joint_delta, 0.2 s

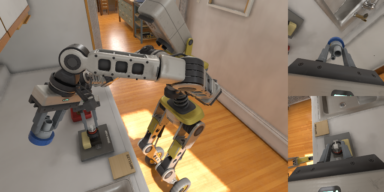R joints 63 17 -43 90 -104 84 -23, 508 22 113, 14 67 -73, 98 -20 0, 32. L joints 133 16 -126 53 -58 68 141, 643 158 317, 56 -6 -82, 77 40 50, 41. Torso joints 405. Base. Camera 594 566 665, -43 -66 -61, -84 54 1

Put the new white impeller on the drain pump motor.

R488502495500495491493469 L499499500498500500499490
